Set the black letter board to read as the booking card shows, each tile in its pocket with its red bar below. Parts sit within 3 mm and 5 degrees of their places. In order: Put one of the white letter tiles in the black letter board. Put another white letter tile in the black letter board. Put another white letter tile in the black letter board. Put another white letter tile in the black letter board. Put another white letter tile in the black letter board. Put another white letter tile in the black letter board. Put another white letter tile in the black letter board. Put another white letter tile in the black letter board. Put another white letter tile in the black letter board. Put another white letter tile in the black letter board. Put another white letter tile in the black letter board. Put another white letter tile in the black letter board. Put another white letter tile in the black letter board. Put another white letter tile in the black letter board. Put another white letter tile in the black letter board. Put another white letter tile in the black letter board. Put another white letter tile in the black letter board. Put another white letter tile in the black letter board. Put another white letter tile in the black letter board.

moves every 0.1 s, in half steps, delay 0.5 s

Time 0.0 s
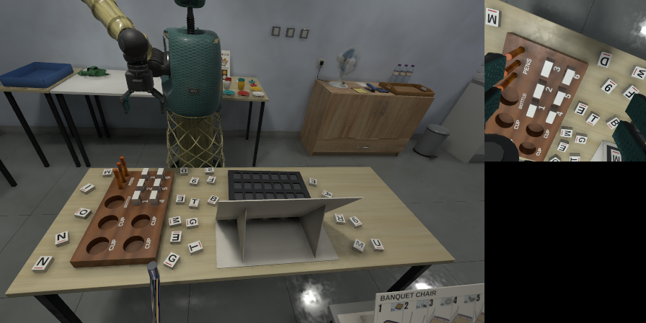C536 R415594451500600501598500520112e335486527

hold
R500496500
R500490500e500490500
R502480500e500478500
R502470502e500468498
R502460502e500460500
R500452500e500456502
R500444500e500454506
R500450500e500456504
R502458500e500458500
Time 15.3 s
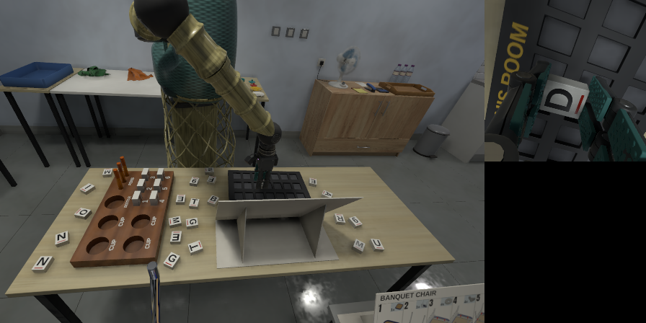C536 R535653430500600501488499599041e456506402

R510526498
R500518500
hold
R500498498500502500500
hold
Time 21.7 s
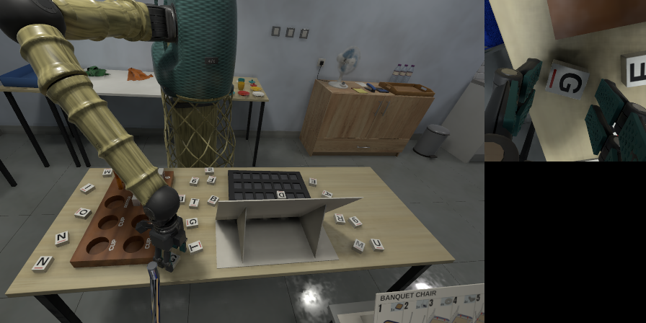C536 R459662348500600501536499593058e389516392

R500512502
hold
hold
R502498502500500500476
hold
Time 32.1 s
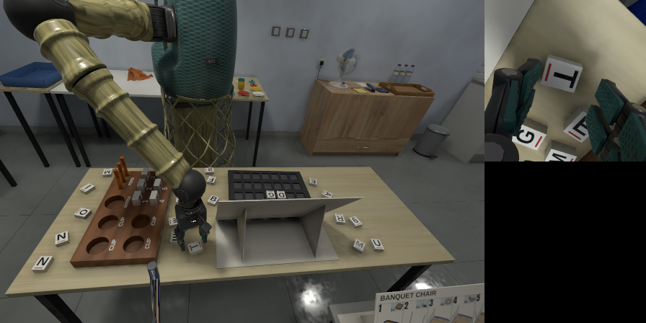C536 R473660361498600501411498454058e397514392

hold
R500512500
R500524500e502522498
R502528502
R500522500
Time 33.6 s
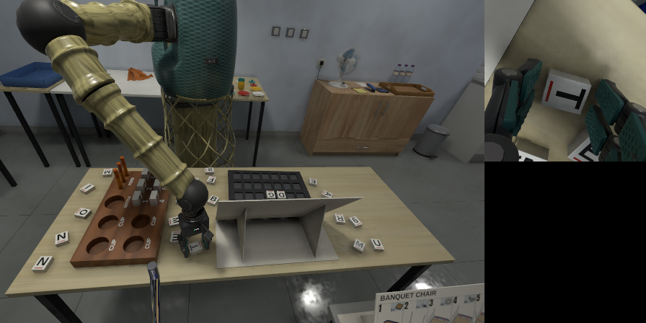C536 R474667361499600501411499455056e399520391

hold
hold
hold
hold
hold
R500482500
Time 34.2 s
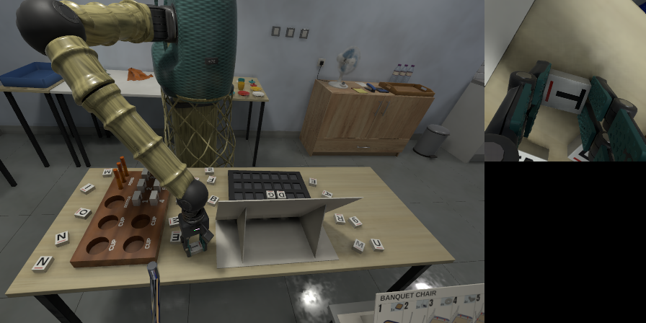C536 R474667361499600500411499455041e400520391

R498460502
R486440502500504500500
R468434506502510500500e452452509
R438444511502520500500e428458513
R420464525502522500500e420460517
R447480559502496500500e450468513
R497486592500464502500e494474506
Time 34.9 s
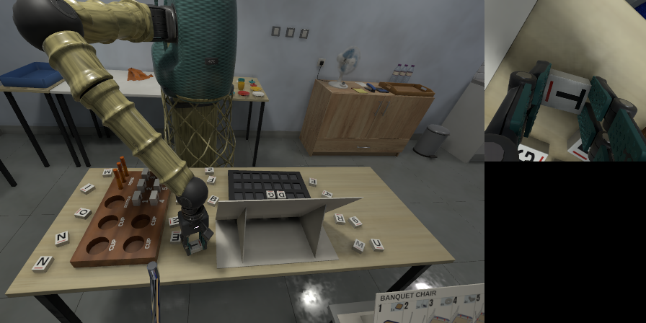C536 R473662361499600500411499455041e397514392

R541490604500446504500e532478498
R567490603500436502500e554482495
R577492599502434500500e568486495
R579496593502436500500e578490495
R581498587502440500500e582500495
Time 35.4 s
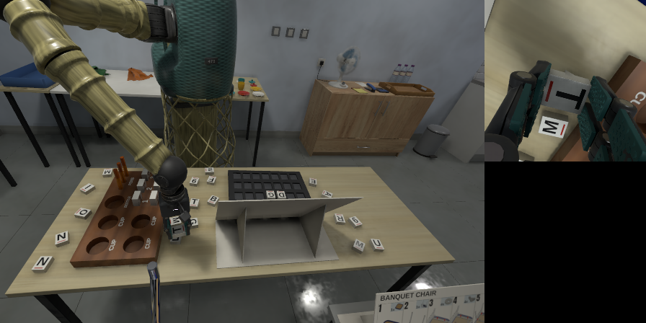C536 R460651367500600501407501463041e383505395

R589500585500444500500e586504495
R595502577500448500500e596508499
R597506573500452500500e600510503
R597510563502458498500e598516507
R595512553502464498500e592520509
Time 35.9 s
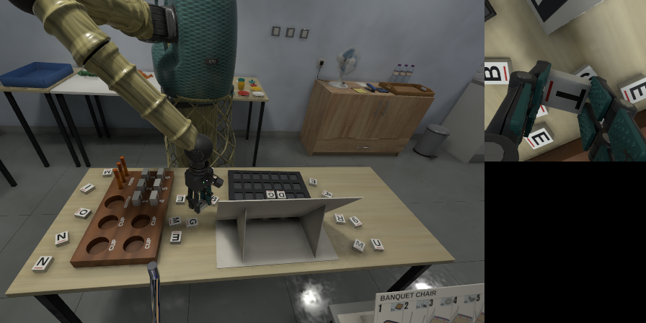C536 R476649394499600500442499419041e397500394

R588516545500470498500e586526511
R576520539500476498500e572526511
R560524529500480498500e560526511
R542530520500486498500e542532506
R524530510500492498500
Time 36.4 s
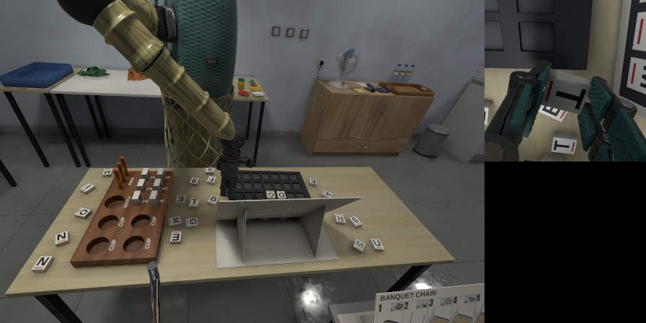C536 R501650414499600500485500401041e424503394

R508528504
R500516502
hold
hold
hold
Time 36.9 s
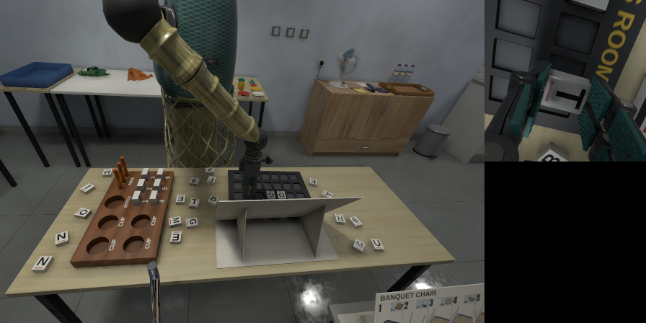C536 R520656423499600500507500400041e442510397

R500504500
R502508500
R502510500
R500512500
R500514500
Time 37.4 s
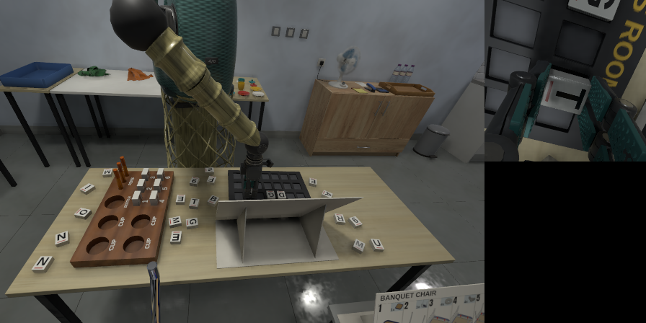C536 R521660423500600500508500400041e444513397

R500512500
R500506500
R500502500
hold
hold
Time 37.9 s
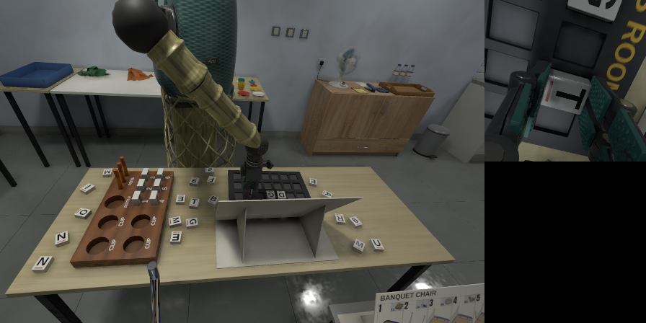C536 R521662423500600500508500400041e445514397

R500500500500500500511
hold
hold
hold
hold
hold
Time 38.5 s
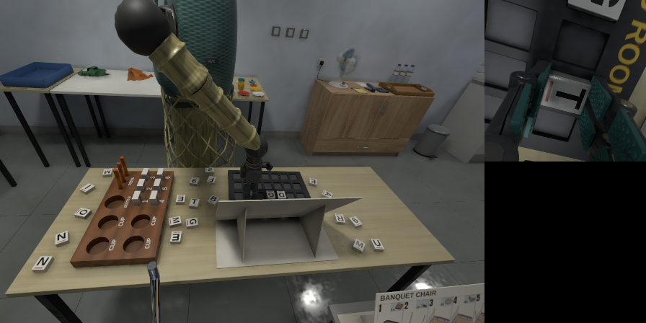C536 R521664423500600500508500400041e446515397

R498482498500504500500e490492498
R492466496500510500500e478476496
R482466492500520500500e474472496
R472474488500532500497e468480494
R462480478500546502500e454482489
R452484473502558502500e448484489
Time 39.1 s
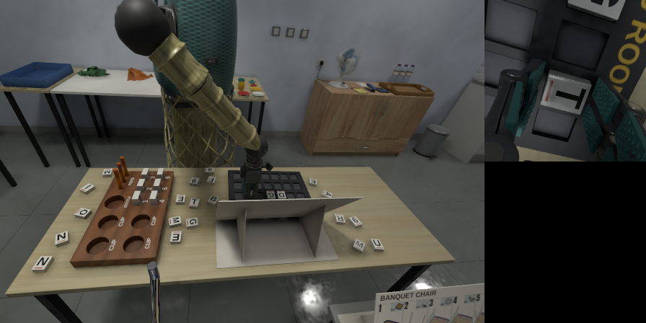C536 R521664423500600500508500400052e446515397

R444490471502566500500e442486489
R440490467500572500500e436490489
R438492465500574500500e436490491
R438496465500576500500e438492493
R438498465500576502500e436496493
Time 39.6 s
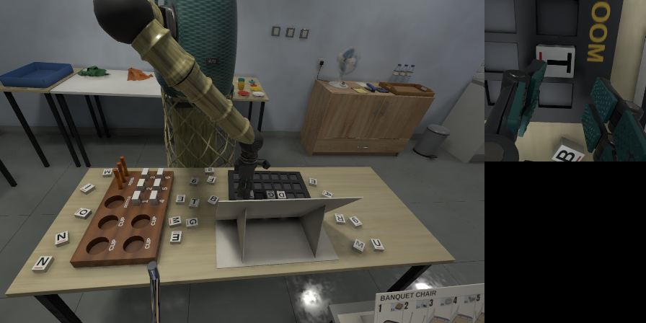C536 R514656419500600500478500402049e438510395

R438498467500574502500e436496495
R438498467500574500500e436498497
R438500467500574500500e436500499
R438500465500574502500e434500499
R438500465500576502500e434502501
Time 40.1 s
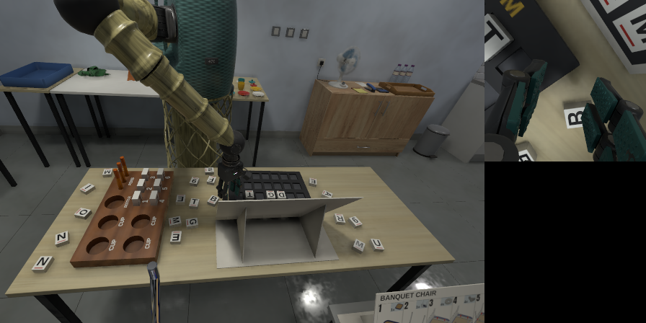C536 R498654410500600500421500439049e421507393

R438502465500576500500e434502503
R438504467500574500500e434504505
R438504465500574500500e436506507
R438506465500574502500e440508507
R440510467500572502500e444510507
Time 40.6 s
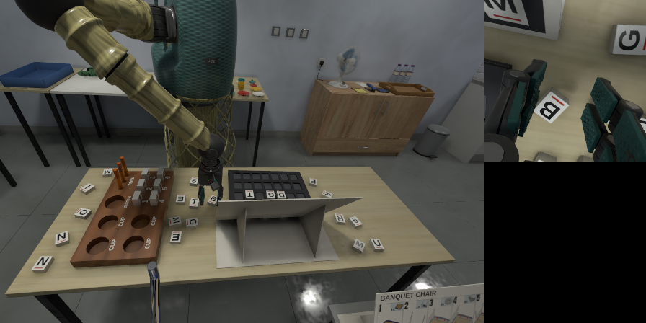C536 R481654401500600501400500504049e403506392

R446512469500566502500e450510507
R454516475500556500500e458514508
R462518480498546500500e468514506
R474522488498532502500
R486522492500518502500
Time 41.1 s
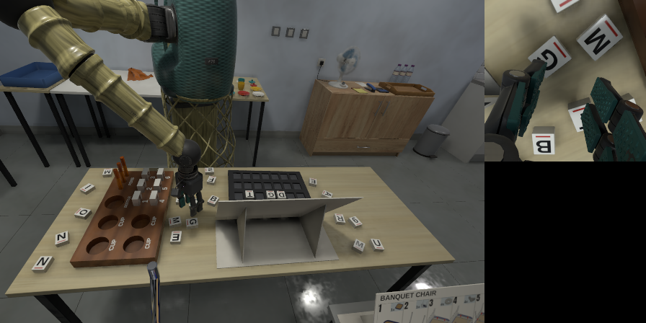C536 R464655392500600501427499568049e385508394

R496514496500508500500
hold
R500498502
hold
hold
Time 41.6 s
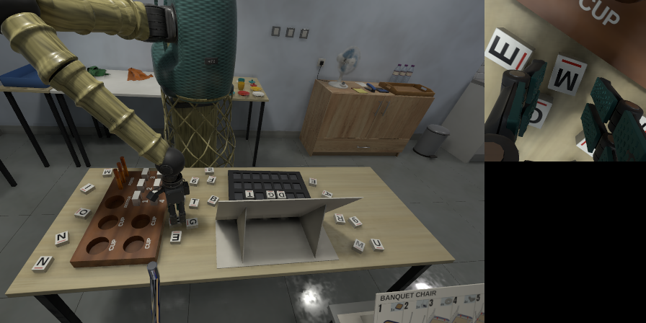C536 R453661387499600500462499593049e375511396

hold
hold
R502500502
hold
hold
R502498500
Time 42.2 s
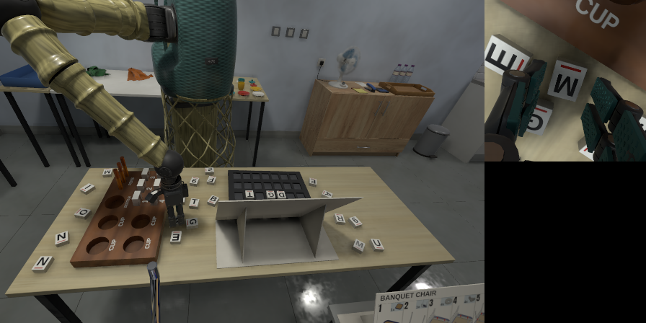C536 R453662386499600500464499593049e375512395

hold
R500506500
R500518500
R500526500
R500524500
R500516500
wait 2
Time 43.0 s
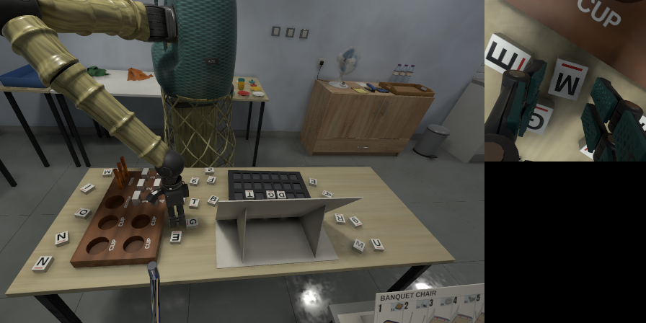C536 R453662386499600500464499593049e375513395

R500498502500500500477
Re492504502
hold
hold
hold
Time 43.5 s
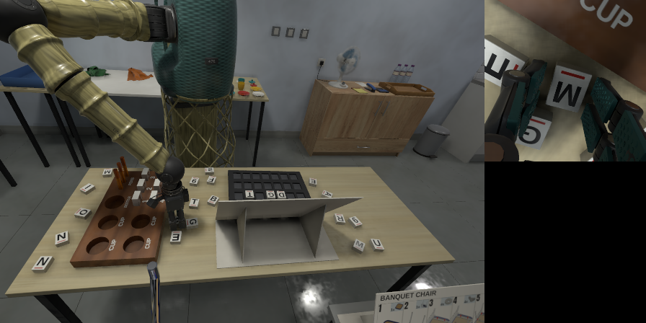C536 R453667386499600500464499593049e378516394

R502500500
R502500500500500500490
hold
hold
hold
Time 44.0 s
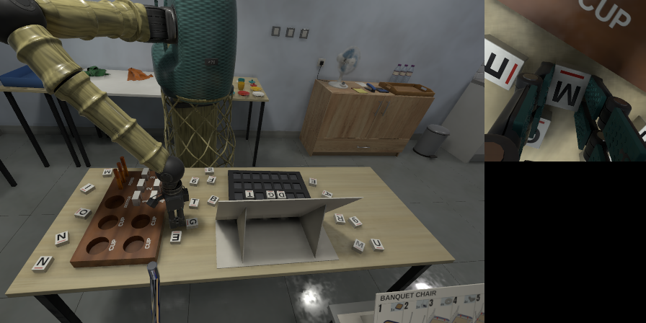C536 R453667386499600501464499593033e377516395

hold
hold
hold
R498500500
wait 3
R500480502
R502458504500502500500
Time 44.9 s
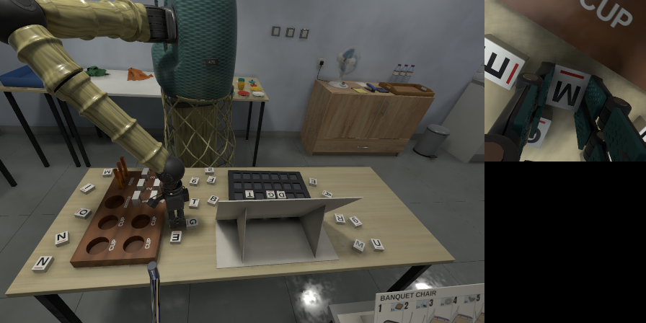C536 R453667386499600501464499593033e377516395

R514440512500506500500e490464506
R528436528500514500500e494464506
R553452549500526500500e524476498
R573478569500536502500e554494489
R591490577500542502500e580504483
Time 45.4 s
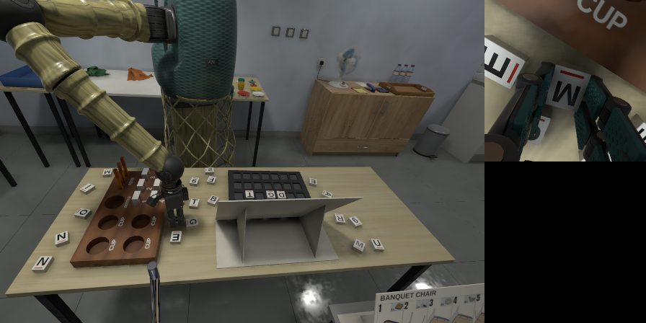C536 R452664386499600500464499593033e376515395

R597498579502546500500e588514483
R601500579502548498500e590520485
R601500575500548498500e592524489
R603502571500548500500e598528493
R607500565500548500500e598528497
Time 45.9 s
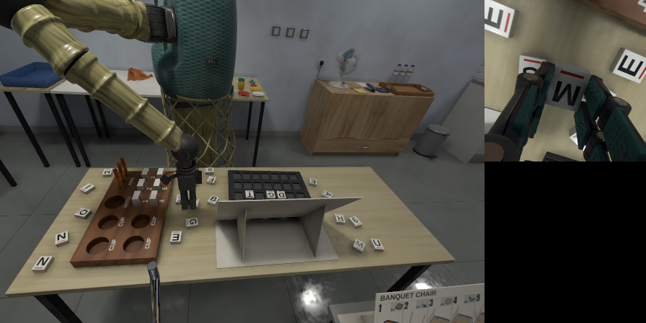C536 R465653398499600500486500599033e380508395

R611498561500550498500e598526501
R613498557500550498500e602532507
R613500553500548498500e600532511
R615500549500548500500e600528515
R618498543500548498500e602526521
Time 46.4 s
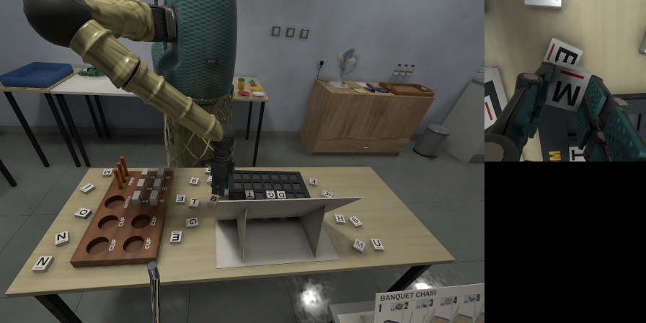C536 R496653419499600500535500594033e411515391

R620500541500548498500e598528525
R622500535500548498500
R620500531500548498500e594532533
R622496525500546498500
R616500521498544498500e588530541
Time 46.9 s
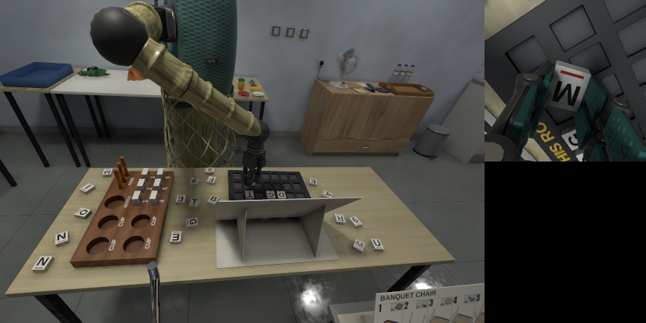C536 R524652432499600500570501571033e434521393

R604502517498540498500e576532539
R592506513498534498500e564528537
R570516507500526498500e554530533
R552526503500520498500e538526526
R526532502e522528516
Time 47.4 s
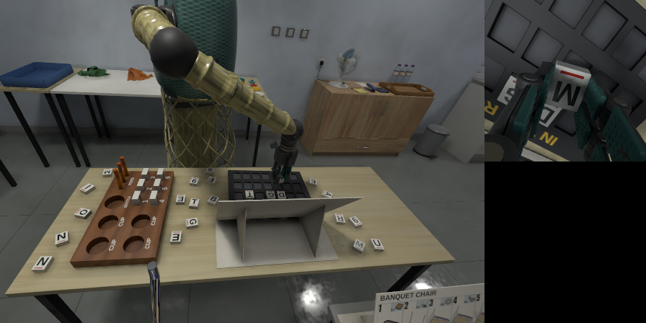C536 R557652440499600501594500534033e461529402

R508530500e510524508
R500518498
R498506498500500500500
hold
hold
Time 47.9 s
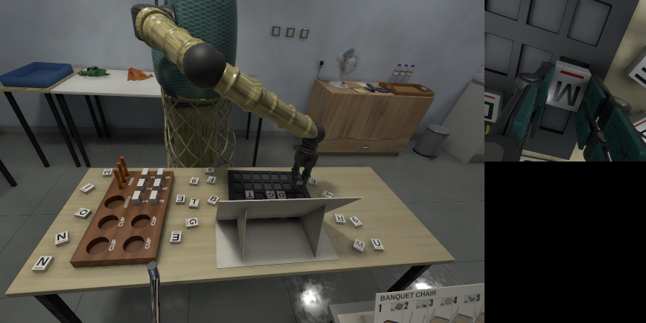C536 R578658443499600501600501508033e479539412

R498504502
R498508500
R500512500
R500512500
R500512500
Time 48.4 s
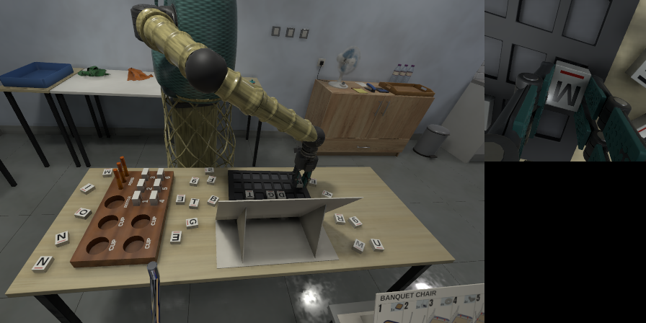C536 R578660442500600500600500508033e479540413

R500512500
R500508500
hold
hold
R500500500500502500511
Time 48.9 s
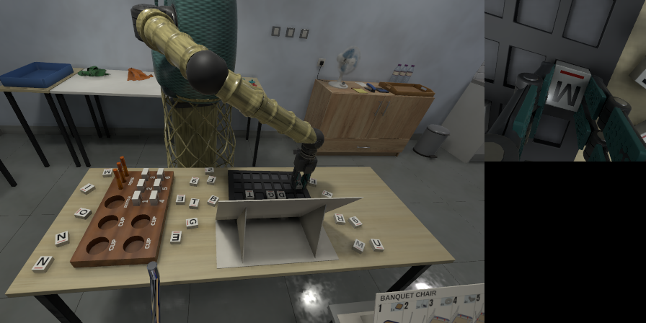C536 R577663442500600500600500508033e479542413

hold
hold
hold
hold
hold
R498478500500498500500e492488494
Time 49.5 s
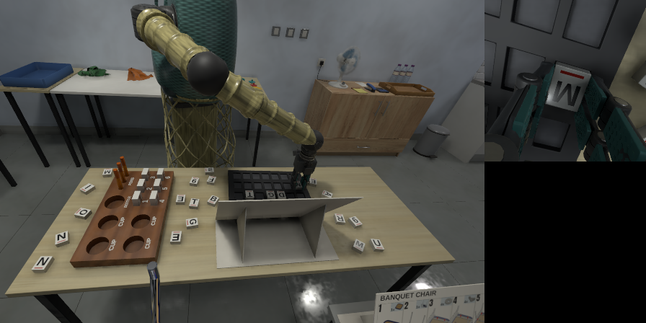C536 R577664442500600500600500508039e480542414

R488458502500496500500e482470486
R460452502498490500500e464456474
R426462505500482500514e446454463
R396476501500474500500e426458455
R378492499500466502500e418468455
R370500495502462502500e410468455
R368502489502462502500
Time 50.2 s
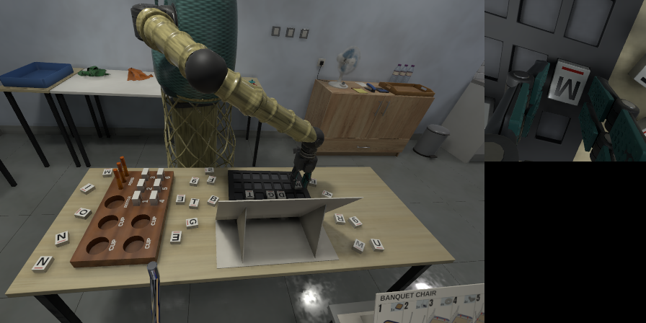C536 R577659442500600500600500509044e478539412

R368500479500462502500e402468463
R368500473500460502500e398472467
R370502465502460502500e398474473
R374500457502460502500e394468477
R381500447502458502500e396468483
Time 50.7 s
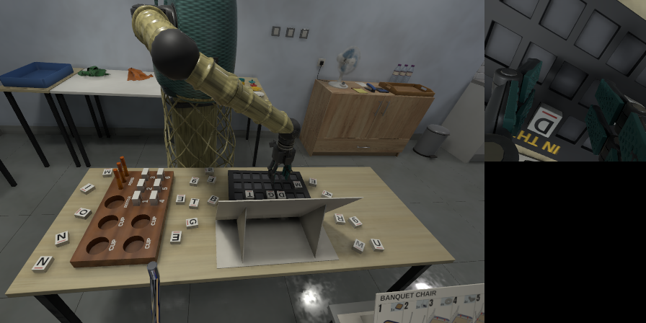C536 R549654443500600500594500534058e459529401

R385500439500458502500e392468487
R391502429500458502500e396472493
R395500421500458502500e402470499
R403500413500460502500e408472503
R409498407500460502500e414474507
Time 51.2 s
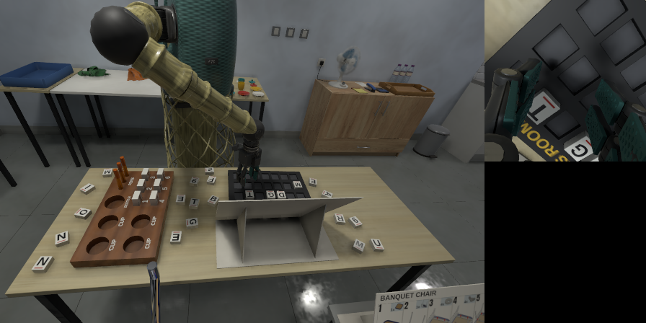C536 R515654435501600500575500566058e431520393

R415500399500460502500e420480509
R423498395498462502500e424484509
R429500393498462502500e434490509
R435500393500464500500e444498509
R447502401500468500500e456506508
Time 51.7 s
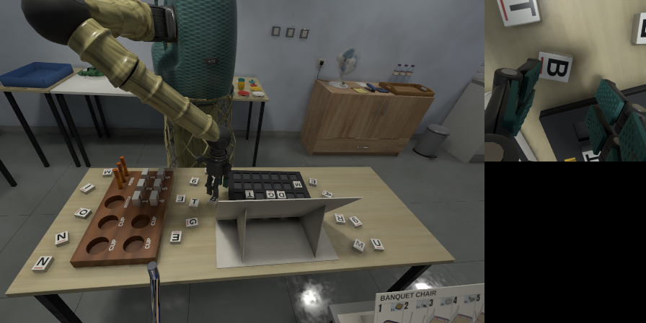C536 R485654415500600500544499590058e402512392

R457504412498474500500e468510506
R469516430498478502500e482518502
R479526446498484502500
R488530468498490500500
R494528486
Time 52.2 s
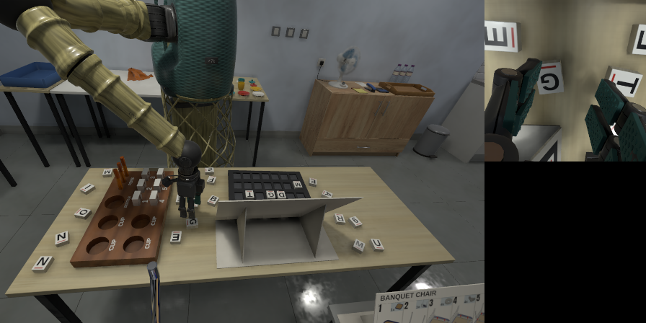C536 R463654384500600501507499600058e380509395

R498518496
hold
hold
hold
hold
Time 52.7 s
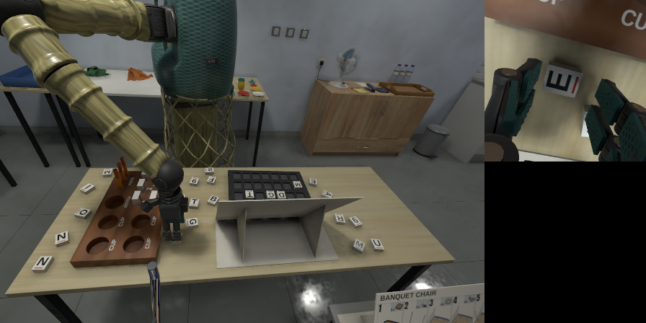C536 R455660370499600501491499600058e378514394

R502512502
R502524502500498500500
R502526500
R500520498
R500510500e498510500
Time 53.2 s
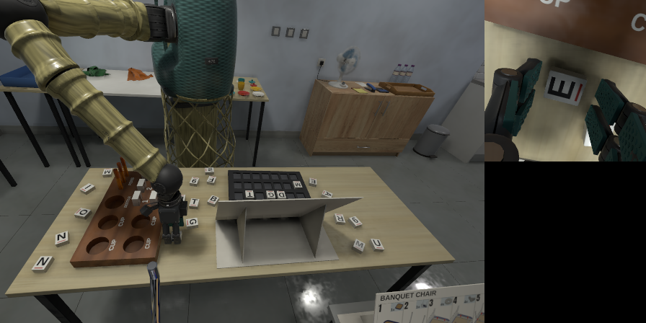C536 R455662369499600500492500600058e378515394

hold
hold
R500498500500500500476
hold
hold
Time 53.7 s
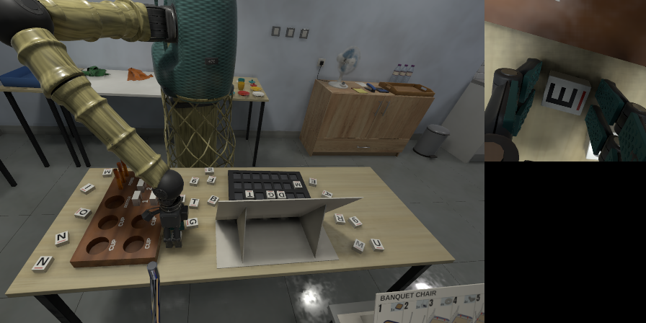C536 R455667369499600500491500600058e381518394

hold
hold
hold
R502480502500500500490
R502458504
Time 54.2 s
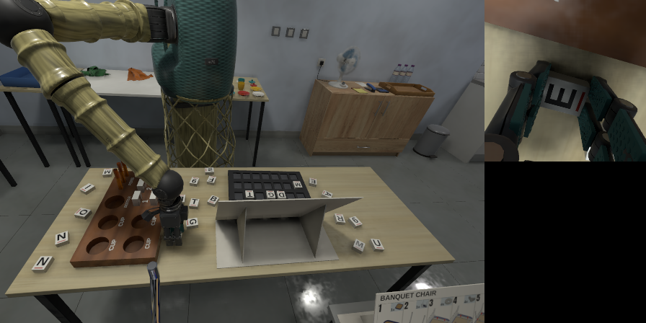C536 R455667369499600500491500600041e380518394

R510436512e482458508
R520428528e486456508
R541436552e510456504
R561454579502500502500e534462498
R575466591e556470495
R581472591e568478493
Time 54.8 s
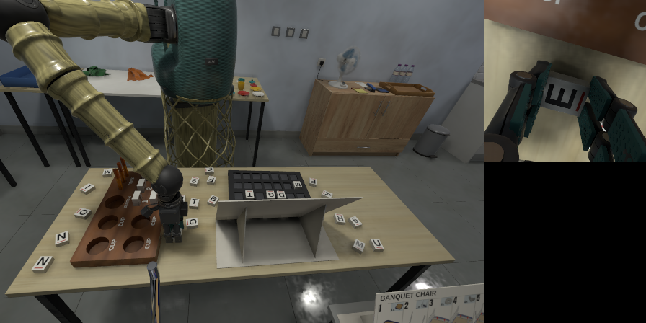C536 R456661370500600500491500600041e379515394

R583480591e578484493
R587482589e582490493
R591488585e588496495
R593490583500502500500e592500497
R595494579e598504501
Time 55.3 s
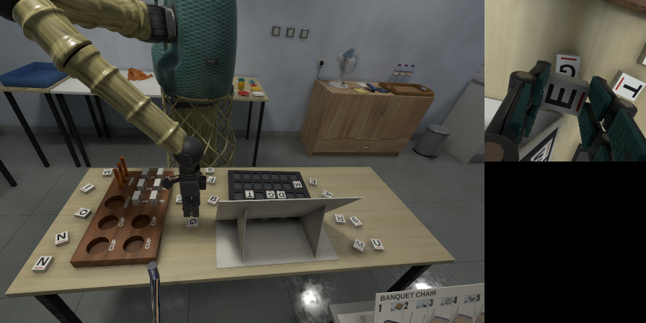C536 R470647387499600500491500600041e384505395

R599494573e602508505
R603498569e600514507
R605504565e602518511
R607508563e606522517
R611510559e604526521
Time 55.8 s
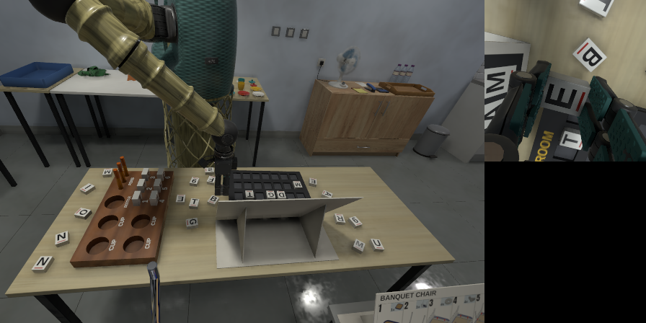C536 R495644410499600500492500600041e408502393

R611514553e602530525
R611516549500500498500e600534529
R612520543e596536533
R608520539e588536535
R598522531e578538535
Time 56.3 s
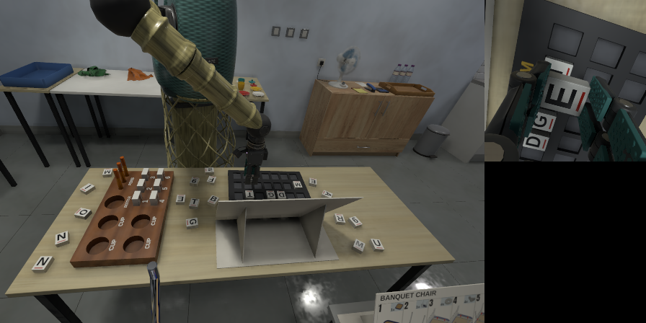C536 R526645429498600500492500600041e442508397

R582526523e568540533
R562532517e548540525
R542536510e534540518
R522538504
R506532500
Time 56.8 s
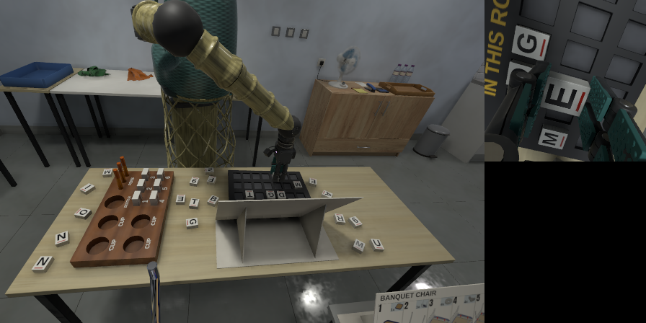C536 R553649440499600501492499600041e464516404

R500516498
hold
hold
hold
hold
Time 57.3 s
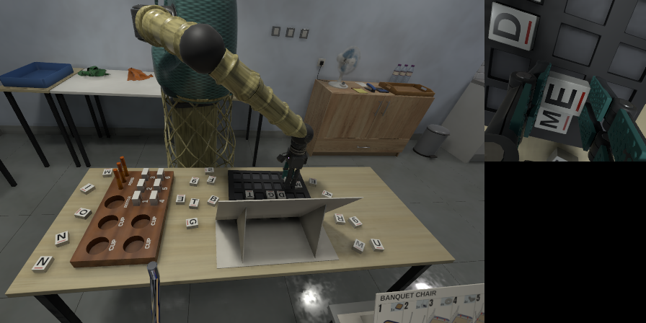C536 R566659443499600500492499600041e476526411

hold
R498500500
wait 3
R500504500500502500500
R500508500
R500510500
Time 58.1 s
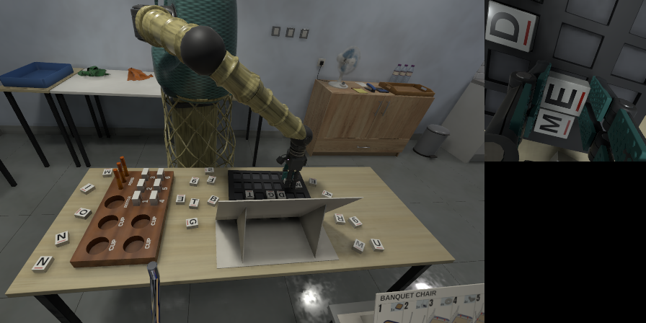C536 R566660443499600500492500600041e477528411

R500512500
R500514502
R500512502
R500508500
hold
hold
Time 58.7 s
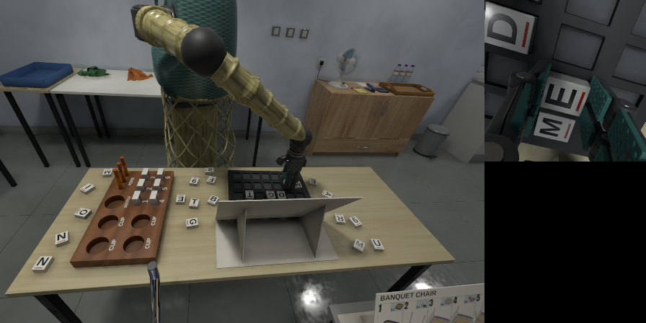C536 R565662443499600500493500600041e477528411

R500500500500500500511
hold
hold
hold
hold
